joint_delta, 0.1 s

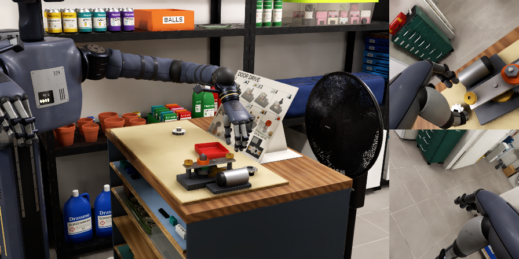R joints 2 113 14 121 95 -62 40, 454 -353 306, 0 0 -100, 100 0 0, 96, tips 15 -12 123, 21 106 124, 4 106 125, -13 107 122, -28 104 102. L joints 68 62 -65 93 81 -58 -2, 594 315 126, 0 0 -100, -87 50 0, 52, tips 15 -12 125, 24 -79 125, 6 -80 125, -10 -40 66, -22 -39 60. Torso joints 671. Base. Camera 1283 -882 590, -55 78 -29, 82 58 0

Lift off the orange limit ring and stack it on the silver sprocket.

R499500500500499501501500 L515501477609441487629495t500497500i500501500m500501500r500500500l501500500 B500500500
